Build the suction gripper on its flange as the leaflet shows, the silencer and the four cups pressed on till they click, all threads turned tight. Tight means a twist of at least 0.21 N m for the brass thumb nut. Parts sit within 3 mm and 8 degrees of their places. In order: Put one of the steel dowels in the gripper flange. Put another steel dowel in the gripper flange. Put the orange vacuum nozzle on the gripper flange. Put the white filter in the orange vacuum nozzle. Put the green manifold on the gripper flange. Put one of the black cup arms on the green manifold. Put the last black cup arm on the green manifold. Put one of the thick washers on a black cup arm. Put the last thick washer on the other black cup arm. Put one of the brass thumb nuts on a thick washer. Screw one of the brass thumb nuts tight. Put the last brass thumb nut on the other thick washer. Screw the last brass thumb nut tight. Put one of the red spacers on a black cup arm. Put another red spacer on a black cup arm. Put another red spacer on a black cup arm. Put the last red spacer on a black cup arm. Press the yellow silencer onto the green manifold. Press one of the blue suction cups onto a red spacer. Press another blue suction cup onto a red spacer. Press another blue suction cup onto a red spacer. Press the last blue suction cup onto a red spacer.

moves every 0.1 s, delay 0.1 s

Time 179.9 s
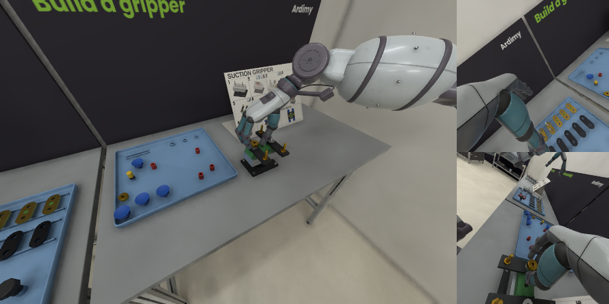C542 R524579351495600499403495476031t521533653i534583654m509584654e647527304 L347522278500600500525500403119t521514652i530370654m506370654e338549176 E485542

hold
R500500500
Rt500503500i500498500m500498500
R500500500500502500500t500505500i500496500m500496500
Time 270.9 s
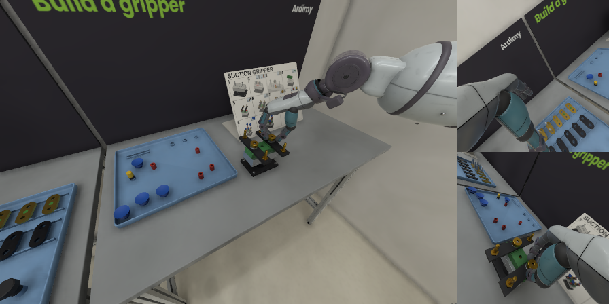C542 R541579360496600502421496561018t521540652i534579654m508578654e662529284 L347522278500600500525500403119t521514652i530370654m506370654e338549176 E485542

R499499499500535500500
R499499499500537500500e492500513
R499499499501538500500
R498500499501540499500
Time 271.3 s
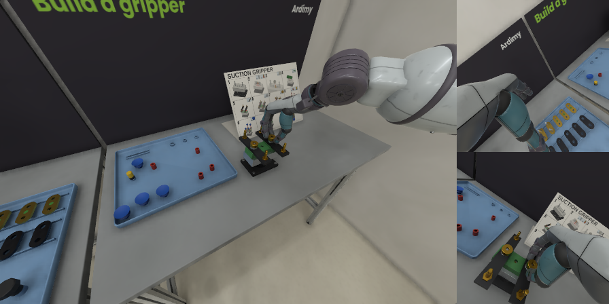C542 R541579360498600503464496593018t521540653i534578654m509577654e659529289 L347522278500600500525500403119t521514652i530370654m506370654e338549176 E485542

R498499500500543499500
R498500501500547499500e463482546
R498500501500549499500
R498500501500550498500e450474549
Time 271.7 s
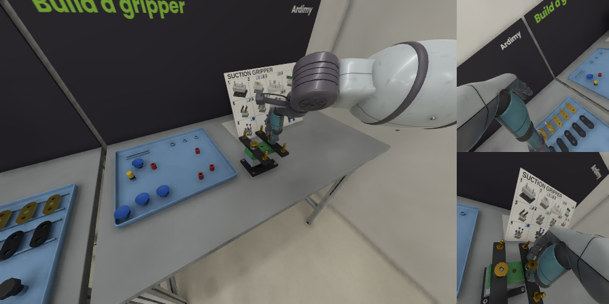C542 R541579360499600504530497595018t521539653i534577654m509577654e646523306 L347522278499600500525500403119t521514652i530370654m506370654e338549177 E485542

R498500502499551498500t503515496i498493498e445466545
R498500502499551498500e443453536
R498500502499550498500e446454528
R499499502499543498500e456463519
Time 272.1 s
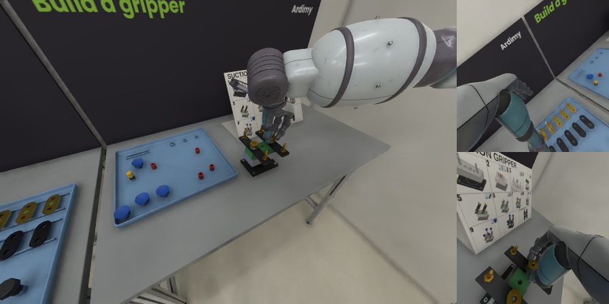C542 R540579360501600503587497550018t521539653i534577654m509577654e625506320 L347522278499600500525500403119t521514652i530370654m506370654e338549176 E485542

R500500503498533498500
R500500502499520498500e481492509
Rt504516495m500494498
hold
